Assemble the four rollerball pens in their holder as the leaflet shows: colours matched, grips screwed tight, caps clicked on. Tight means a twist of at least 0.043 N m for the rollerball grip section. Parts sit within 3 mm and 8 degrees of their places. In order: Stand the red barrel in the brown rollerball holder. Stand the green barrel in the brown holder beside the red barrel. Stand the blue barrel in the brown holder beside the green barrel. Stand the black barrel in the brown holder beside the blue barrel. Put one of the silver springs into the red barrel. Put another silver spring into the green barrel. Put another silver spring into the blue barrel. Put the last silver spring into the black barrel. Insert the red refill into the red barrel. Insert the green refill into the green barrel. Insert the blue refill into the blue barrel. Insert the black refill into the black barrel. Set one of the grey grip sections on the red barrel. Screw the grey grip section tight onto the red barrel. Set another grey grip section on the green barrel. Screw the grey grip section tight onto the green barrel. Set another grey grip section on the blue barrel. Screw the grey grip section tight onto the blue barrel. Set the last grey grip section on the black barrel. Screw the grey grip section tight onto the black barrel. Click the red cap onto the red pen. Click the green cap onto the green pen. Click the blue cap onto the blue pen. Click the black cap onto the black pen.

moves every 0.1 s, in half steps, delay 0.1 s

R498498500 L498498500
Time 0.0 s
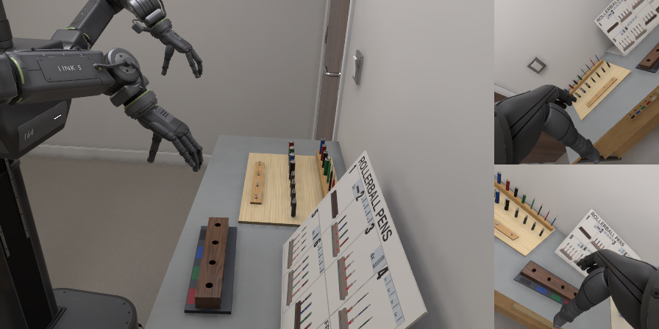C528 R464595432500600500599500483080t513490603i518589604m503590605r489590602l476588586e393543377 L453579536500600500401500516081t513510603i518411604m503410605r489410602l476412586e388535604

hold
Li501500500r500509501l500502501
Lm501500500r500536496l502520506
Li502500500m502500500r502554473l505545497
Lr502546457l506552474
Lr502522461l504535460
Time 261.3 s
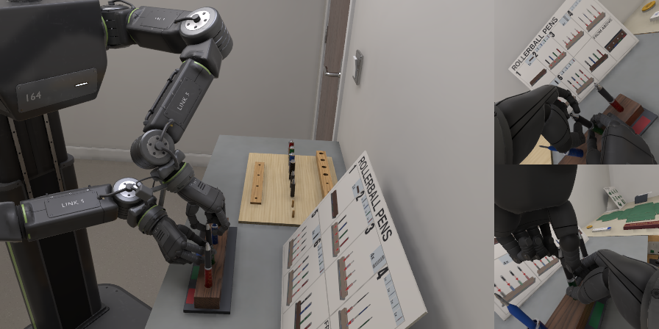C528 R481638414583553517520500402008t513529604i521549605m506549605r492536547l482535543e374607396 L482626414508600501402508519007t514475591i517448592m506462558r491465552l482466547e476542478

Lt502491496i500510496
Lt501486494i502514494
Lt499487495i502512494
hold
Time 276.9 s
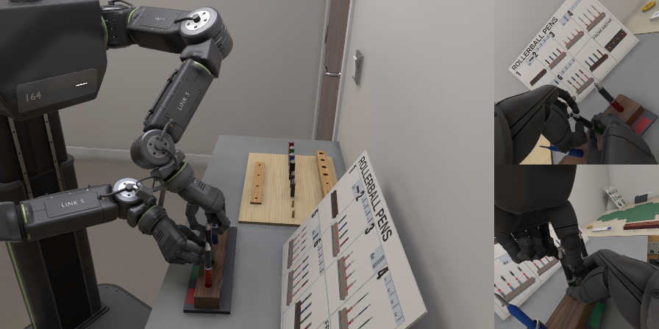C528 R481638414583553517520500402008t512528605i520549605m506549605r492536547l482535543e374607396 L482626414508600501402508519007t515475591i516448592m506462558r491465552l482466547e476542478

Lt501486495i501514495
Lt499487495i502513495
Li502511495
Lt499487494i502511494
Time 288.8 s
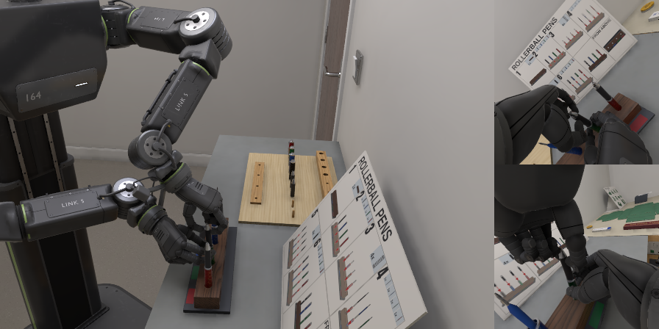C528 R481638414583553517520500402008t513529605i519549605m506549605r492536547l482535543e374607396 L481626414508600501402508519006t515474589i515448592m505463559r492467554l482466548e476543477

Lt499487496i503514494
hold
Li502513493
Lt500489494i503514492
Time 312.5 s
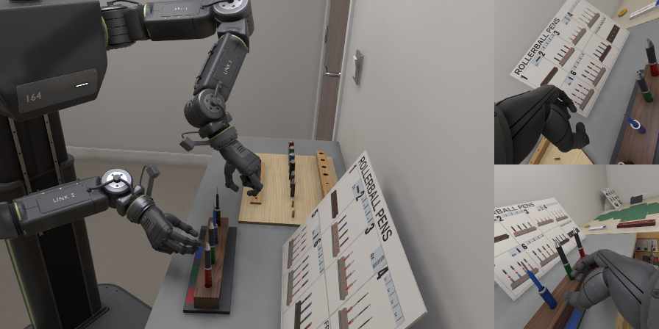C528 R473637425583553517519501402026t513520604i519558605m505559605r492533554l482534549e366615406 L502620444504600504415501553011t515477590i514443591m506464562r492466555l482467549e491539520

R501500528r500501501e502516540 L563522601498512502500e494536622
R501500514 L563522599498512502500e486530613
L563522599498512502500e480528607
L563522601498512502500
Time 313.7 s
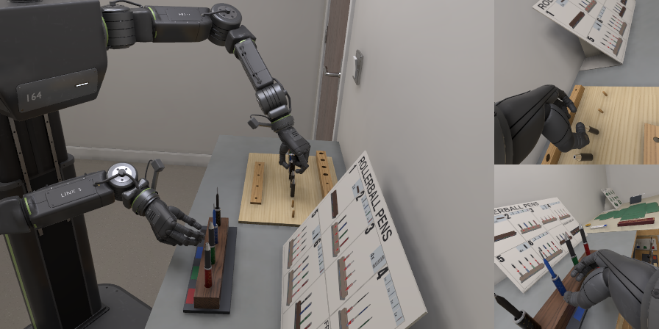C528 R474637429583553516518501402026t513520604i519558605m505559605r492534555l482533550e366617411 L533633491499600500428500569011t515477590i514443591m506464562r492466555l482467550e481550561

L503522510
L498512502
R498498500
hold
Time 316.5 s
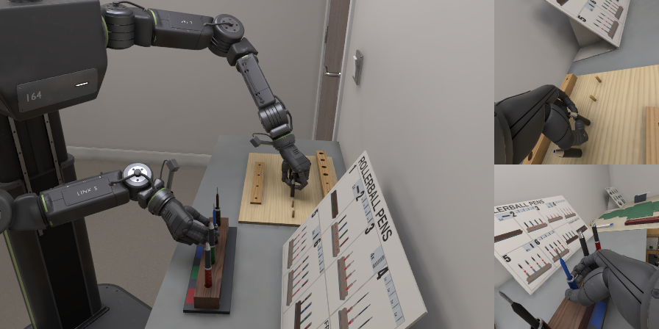C528 R482638431583553517519500402016t513525604i519555605m505553605r492534555l482533550e373616414 L533646492500600500429500570004t515473590i515449591m506464562r492466555l482467550e483556557

Rt500504500i500497500m500495500 Lt500499500i500505500
Rt500499500i500497501m500499500 Lt500502500i500501500
Rt500499500i500496501 Lt500498498i500502498m500500499r500500499l500500499
Ri500496500m500500499 Lt501496497i501503497m500500497r500500498l500500498
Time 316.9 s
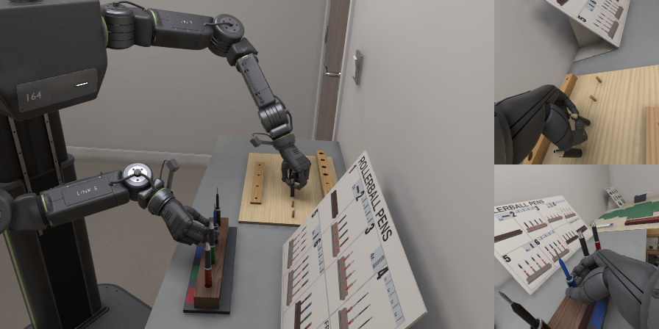C528 R482638431583553516519500402012t513526605i520551606m506551606r492534555l482533550e373616414 L533645491500600500429500570003t514474591i515452592m506464562r492466555l482467550e483556557

Ri500493499 Lt501496498
R498498500i500493500 Lt501496499i501505498m500500497r500500498l501500498
Rt500505499i500498500m500498500 Lt500496499m500500497r500500498l501500498
Rt501511497i499498498m500496499r500500498l500500499 Lr500500498
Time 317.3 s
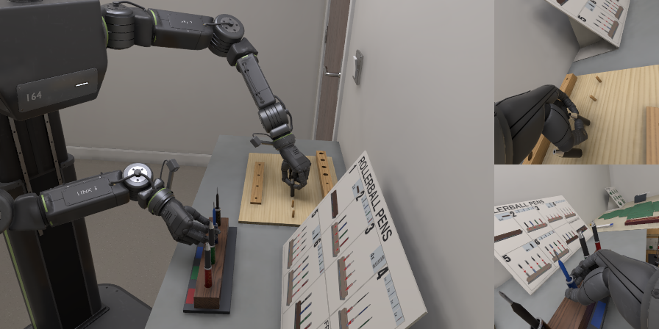C528 R482638431583553516519500402011t513525605i520547607m506550605r492534555l482533550e373616414 L533646491500600500429500570002t515472590i516452591m506463559r492466553l482467547e483556556

Rt501512497i499497497l500500498 Lm500500497r500500498l500500498
Rt501512497i499494497m499495498r500500497 Lr500500498l500500498
Rl501500498 Lm500500497r500500498
Rm499494498r500500498l501500498
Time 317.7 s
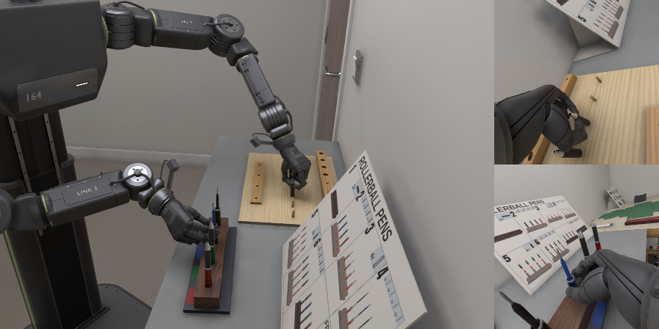C528 R482638431583553516519500402008t513528605i520547606m505549605r492534553l482533548e373616414 L533645491500600500429500570002t515472590i516452591m506463555r492466550l482467545e483556557

Rr500500498 Lr500499498l500499499
Lm500499499l500499499
Rm500495498r500500498l500500498 L496496500
R496498500 L496486500
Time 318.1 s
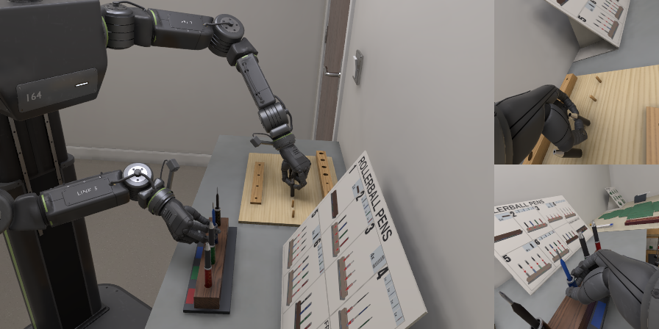C528 R482638431583553516519500402008t513527605i520547606m505549605r492533551l483533546e373616414 L533645491500600500429500570002t515472590i516452591m506463553r492465548l482466544e483556557

R494498500 L496472500m500499499r500499499l500499499
Rr500501498l500501499 L494454496500498500500
R492500498 L487444487500494500500
L470442468500490500500
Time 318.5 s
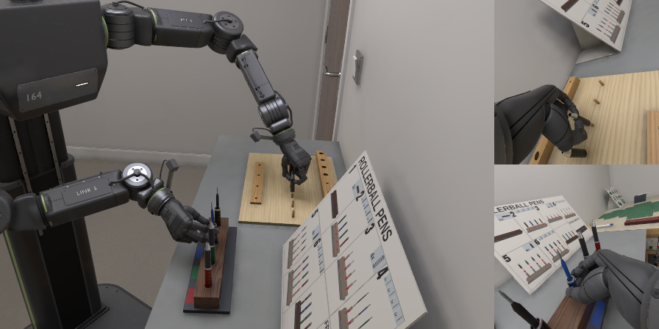C528 R482638431583553516519500402008t513527605i520547606m505549605r492534549l482534544e373617414 L533639491500600500428500569002t515472590i516452591m506462552r492464548l482465543e481553559

L455444446500484500500
Rr499501499l500501499 L440448429500482500500
R496498500t500511497i498493497 L434450421500478500500e515496473
L430452418500478500500e520492463
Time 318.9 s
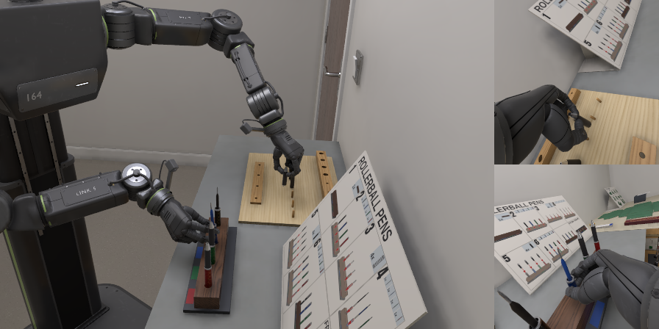C528 R482638430583553516519500402008t513527605i520547606m505549605r492535548l482535544e373617414 L524630480500600500421500561002t515472590i516452591m506462552r492464548l482465543e482553558

Rr500501499 L428452416500478500500
L428452416500478500500
L428452416500478500500
L428452416500478500500
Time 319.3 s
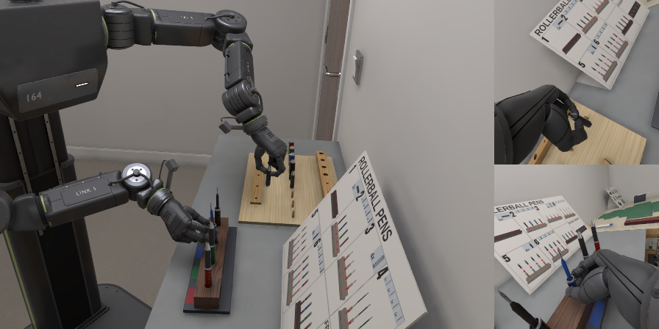C528 R482638431583553516519500402008t513527605i520547606m505549605r492536547l482535543e373617414 L512622466500600500413500549002t515472590i516452591m506462552r492464548l482465543e486552549

L428452416500480500500e525494411
L428452416500480500500e525476401
Re504498494 L428452416500480500500e520454385
L428452416502478500500e511436371
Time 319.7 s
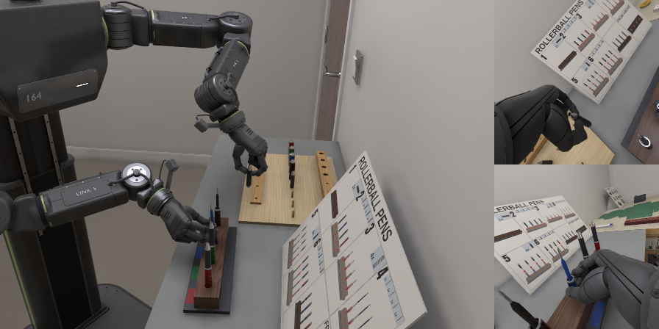C528 R482638431583553516519500402008t513527605i520547606m505549605r492536547l482535543e373617414 L499614451500600499407500538002t515472590i516452591m506462552r492464548l482465543e490549532

L430452418502478500500e501420370
L434458425502480500500e490420378
L443462435500482500500e478426389
L451478446500486500500e475444407
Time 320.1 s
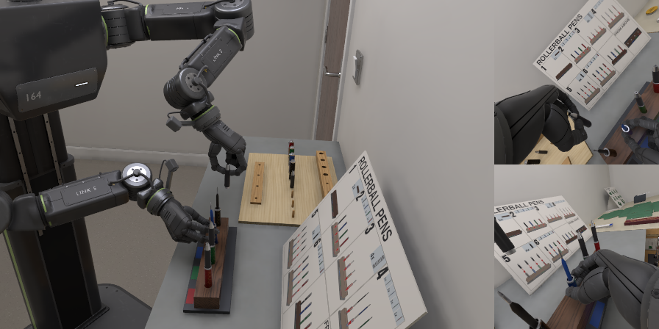C528 R482638430583553516519500402008t513527605i520547606m505549605r492536547l482535543e373616414 L488606437500600500403500526002t515472590i516452591m506462552r492464548l482465543e489535510

L462494458500488500500e476462425
L475506473e481476447
L487512487500496500500e486486465
L494510496e491488480
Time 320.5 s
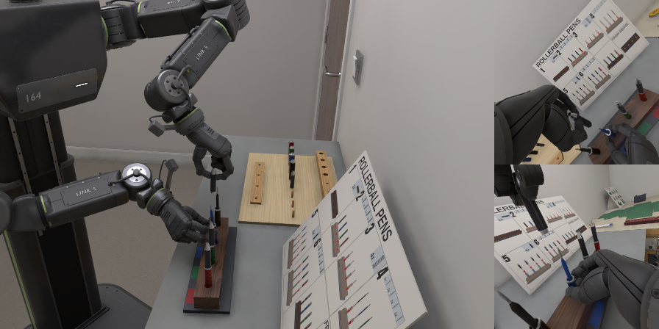C528 R482638430583553516519500402008t513527605i520547606m505549605r492536547l482535543e373616414 L483607431500600500402500520002t515472590i516452591m506462552r492464548l482465543e486529500

L498506500e493488488
hold
hold
hold
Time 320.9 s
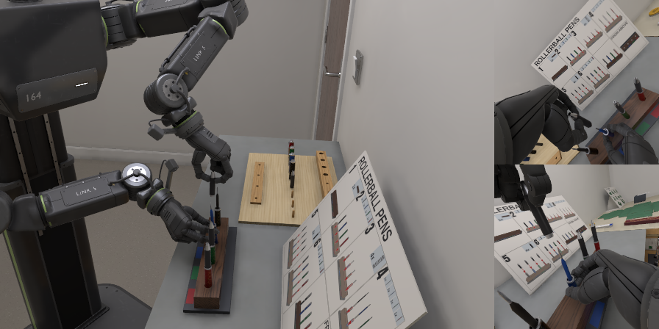C528 R482638430583553516519500402008t513527605i520547606m505549605r492536547l482535543e373616414 L483608431500600500402500520002t515472590i516452591m506462552r492464548l482465543e485528498

hold
hold
L498498502
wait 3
Rt500513496i498492497m500494498 L494506500t501495498i501507497e495498490
Rt500519493i498489495m500491496 L492514500500500498500t501491497i502510495m500501501e493496484
Rt501520493 L490518501500500496500t501491496e491496478
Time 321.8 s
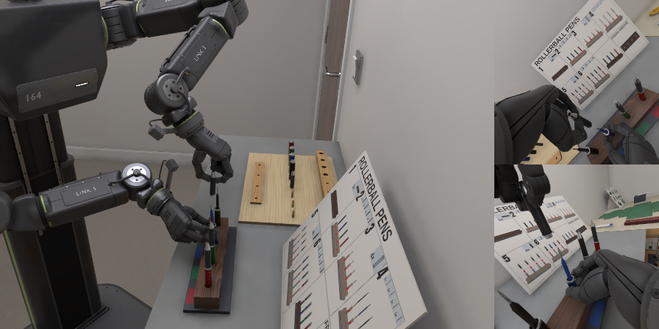C528 R482638430583553516519500402008t513527605i520547606m505549605r492536547l482535543e373616414 L483608431500600500402500520002t515472590i515453592m506462552r492464548l482465543e484527497

L490516501t501490496i501510494e491496480
Ri497489496 L492516500500500496500e495504484
L494520500t502490496i498510494m500499499e497510486
R496498500 L496534500500500496500t503493497i495507495r499499499e499522482
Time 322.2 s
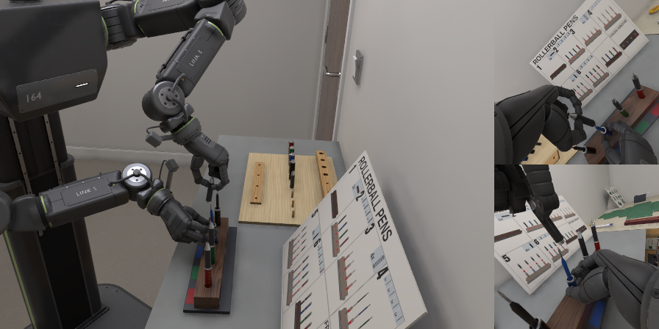C528 R482638430583553516519500402007t513528605i520547606m506548605r492536547l482535543e373616414 L482612431502600500402502520000t513472590i522455591m506463553r492464548l482465543e483527495

L498546500498500494500t503495499i495505497e499530480
L498560502498500492500t503494498
L500566502500500492500t502492498
L500550502500500492500t501494497i500504498
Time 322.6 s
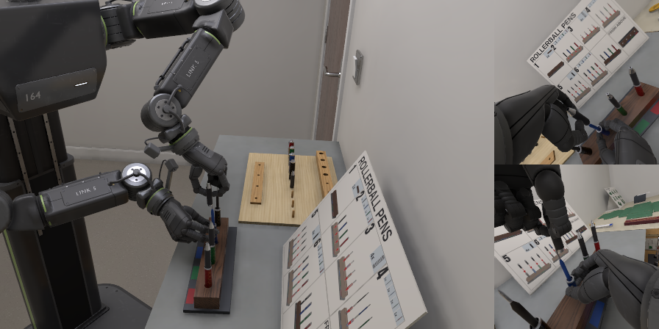C528 R482638430583553516519500402007t513528605i519547606m506549605r492536547l482535543e373616414 L482620431505600499402505520002t515472591i516454591m506462552r491463547l482465543e483533491

L498532502t501495498i501503498
L496520502498500496500t499498500i500502500m500501501
L496514502r500501500
L498508500500500498500
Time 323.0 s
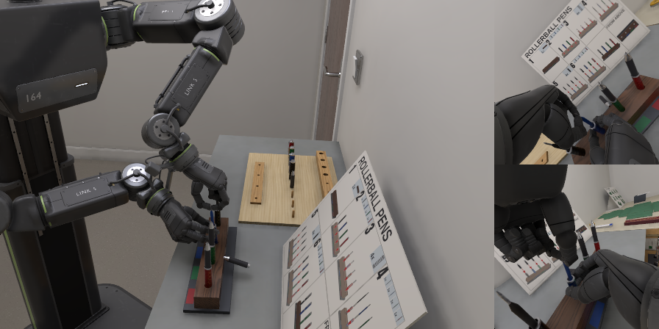C528 R482638430583553516519500402007t513528605i519547606m506548605r492536547l482535543e373616414 L482626431508600498402509520000t516468589i516456590m506462553r491463547l482465543e483537489

Lt500497499i501504498
L498504500t501496498i501505497
Lt501494497i501506496r500499500
Lt501493497i501507496
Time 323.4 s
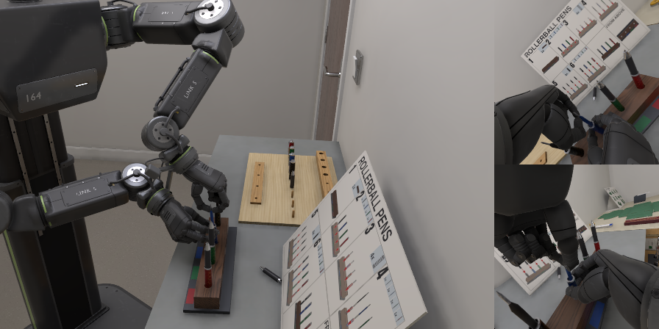C528 R482638430583553516519500402007t513528605i519547606m506548605r492536547l482535543e373616414 L483626431509600498402509520000t515469590i516456591m506463553r491464547l482465543e483537489

Lt501494498i501506497
L496500500t500498499i500502499r500501500
Lt500501500i500499500r500501500
L498498500t500502500
L498494502t500503500i500498500
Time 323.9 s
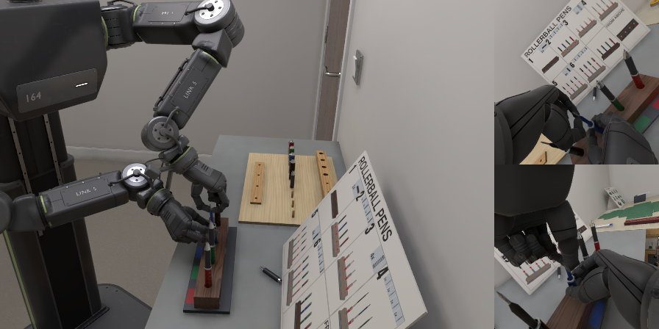C528 R482638430583553516519500402007t513528605i519547606m506548605r492536547l482535543e373616414 L482626431509600498402509520000t514470589i516455591m506463553r491465547l482465543e483537489

L498484502t500503500i499497500
L496476502t500507501i499491500m500501503r500500501l500501501
L498462500t500507502i499490501m500501506r500501503l500502504e498470506
L498454500t500505501m500501506l500501503e492454500
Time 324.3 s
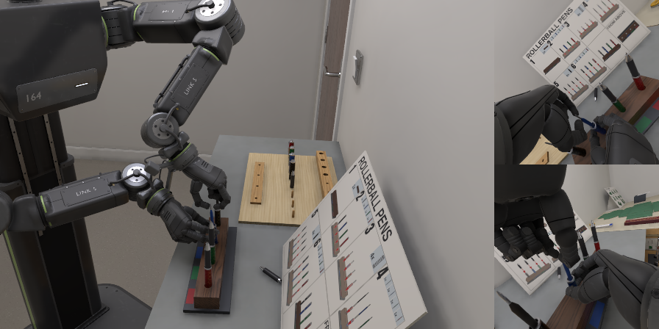C528 R482638430583553516519500402007t513528605i519547606m506548605r492536547l482535543e373616414 L482623432509600498402509520007t514476590i515448591m506464556r491465548l482466544e483535490

L498450500i499495501m500500505r500501506l501502504e486442497
L496454500m500500504r500501504e486450497
L498464500r500500504l501501503
L498476500r500500502
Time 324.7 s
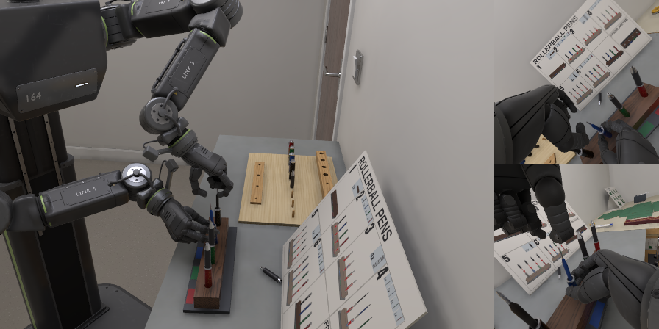C528 R482638430583553516519500402007t513528605i519547606m506548605r492536547l482535543e373616414 L482615431509600498402509520011t514478591i514443592m506464561r492466554l482468548e481526490

L498486500r500500502
Ll500500501
hold
hold
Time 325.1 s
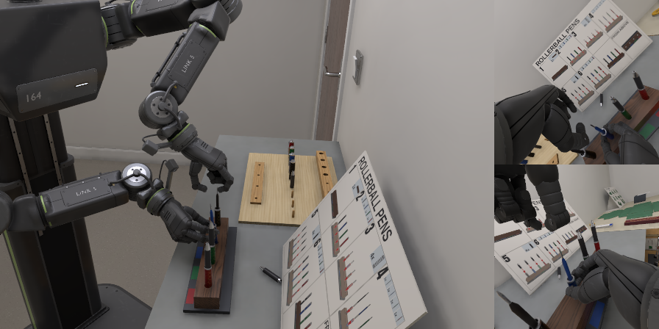C528 R482638430583553516519500402007t513528605i519547606m506548605r492536547l482535543e373616414 L483613431509600498402509520012t514478591i514443592m506464562r492466555l482468550e481525490

Rt500519493 L500498500502514498500
L504500500504528498500
L508500500506538500500
L510502497508540500500
L514502497508540502500e518514535
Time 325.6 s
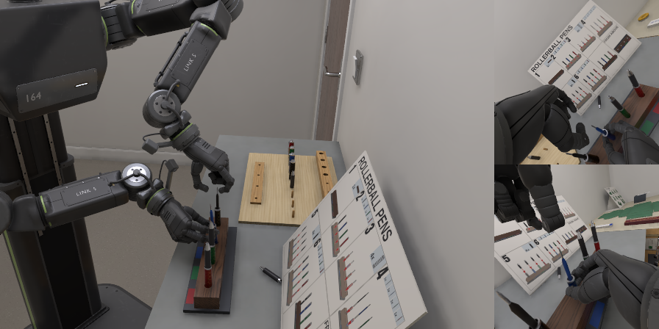C528 R482638430583553516519500402007t513528605i519547606m506548605r492536547l482535543e373616414 L484614431509600500407509536012t514478591i514443592m506464562r492466556l482468550e482524494

L520504495508540502500e524528545
L528504495506540502500e527534553
L534508494504540502500e525534553
L540510494504540500500e523536553
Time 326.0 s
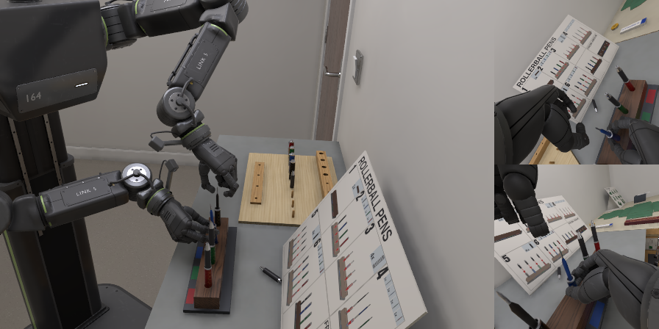C528 R482638430583553516519500402007t513528605i519547606m506548605r492536547l482535543e373616414 L488614430509600502418506558012t514478591i514443592m506464562r492466556l482468550e486529502

L544512494502540500500e518536545
L544514494500540496500e516540543
L542512494500540494500e514540541
L534512496497540490500e512542539
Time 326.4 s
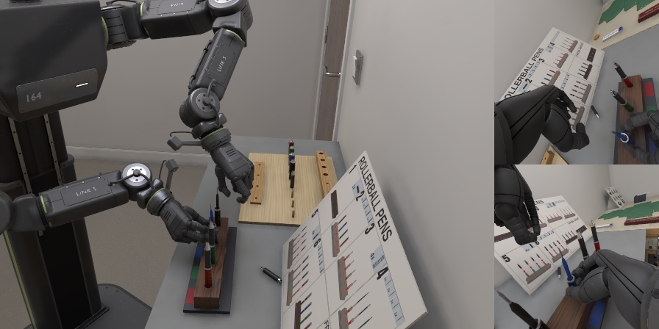C528 R482638430583553516519500402007t513528605i519547606m506548605r492536547l482535543e373616414 L496617429510599502435505576012t514478591i514443592m506464562r492466556l482468550e489535510

L526512497497540490500e507530528
L518512497495538488500e505526524
L514510497495538486500e505530526
L510510497495538486500
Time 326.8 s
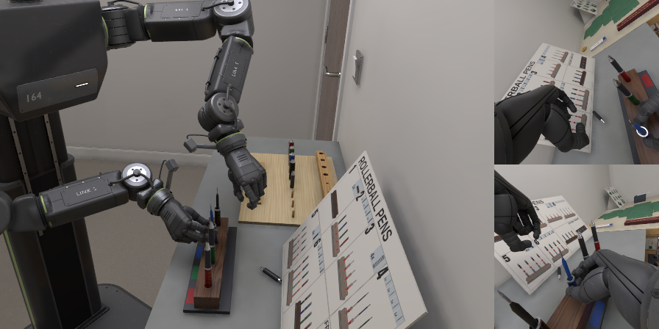C528 R482638430583553516519500402007t513528605i519547606m506549605r492536547l482535543e373616414 L501619428516599498456510589012t514478591i514443592m506464562r492466556l482468550e490540515

L510510497495538486500
L508510498495538484500
L506510498495536484500
L504512498497536484500
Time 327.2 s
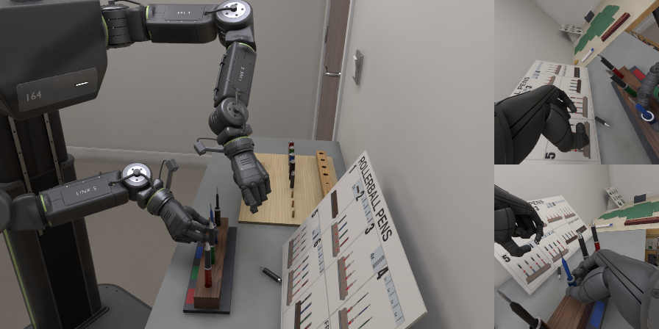C528 R482638430583553516519500402007t513528605i519547606m506549605r492536547l482535543e373616414 L503621427524597490479515597012t514478591i514443592m506464562r492466556l482468550e491543518

L504514498497536484500
L504516500497538482500
L502516498495536482500
L502518498495536480500
